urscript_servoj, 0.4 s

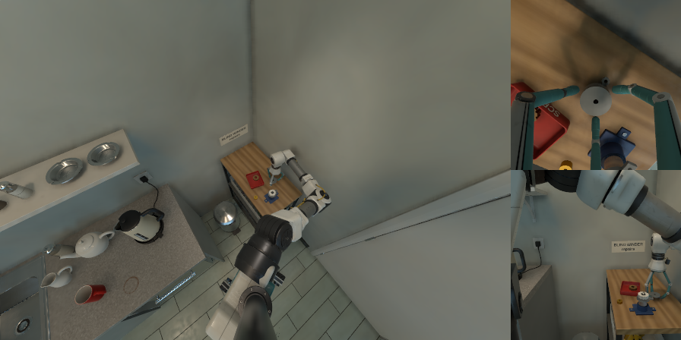R joints -35 50 41 81 -122 84 -12, 226 -674 23, 0 0 -100, -93 36 0, 67, tips 0 -40 200, 34 19 199, -34 20 200. Torso joints 547. Base. Camera 7 -72 1197, 28 -44 -85, -85 -53 0
servoj([-0.6026, 0.8676, 0.7146, 1.4156, -2.1331, 1.4656, -0.2035])
rq_move(158)
set_thumb([0.000, -0.040, 0.200])
set_index([0.034, 0.019, 0.199])
set_middle([-0.034, 0.020, 0.200])
set_torso([0.547])
set_base([0.000, 0.000, 0.0000])

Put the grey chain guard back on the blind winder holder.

servoj([-0.5975, 0.8645, 0.7072, 1.4091, -2.1370, 1.4572, -0.2066])
rq_move(160)
set_thumb([0.000, -0.038, 0.200])
set_index([0.033, 0.019, 0.199])
set_middle([-0.032, 0.019, 0.200])
set_base([0.000, 0.000, -0.0001])
